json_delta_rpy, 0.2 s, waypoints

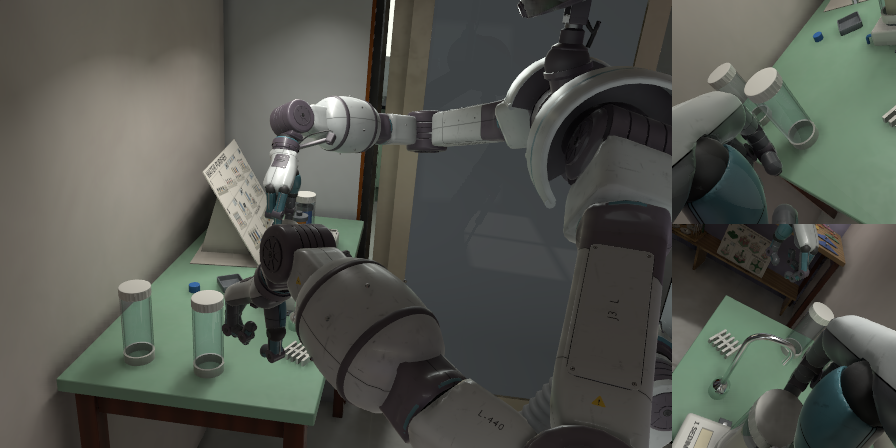R 626 -165 206, -2 -1 -100, 9 100 -1, 32, tips 20 22 153, 22 94 154, 9 55 86. L 562 251 134, 0 0 -100, -85 53 0, 18, tips 24 -31 133, 25 -86 136, 9 -54 93. Base. Camera 315 1028 663, 15 -93 -34, -98 -18 6

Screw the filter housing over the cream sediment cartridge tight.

{"right": {"position": {"x": -1.8, "y": -0.9, "z": 0.9}, "rotation": {"roll": 0.9, "pitch": -0.4, "yaw": -21.9}, "grip": 0.14, "thumb": {"thumb_x": 3.7, "thumb_y": 29.7, "thumb_z": -6.2}, "index": {"index_x": 4.2, "index_y": -28.9, "index_z": -6.9}, "middle": {"middle_x": 0.0, "middle_y": 0.0, "middle_z": -3.9}}, "left": {"position": {"x": -0.4, "y": 0.0, "z": 0.2}, "rotation": {"roll": 0.1, "pitch": 0.0, "yaw": 0.0}, "thumb": {"thumb_x": 0.4, "thumb_y": 0.1, "thumb_z": 0.0}, "index": {"index_x": -0.2, "index_y": 0.6, "index_z": -0.7}, "middle": {"middle_x": 0.0, "middle_y": 0.0, "middle_z": 0.1}}}
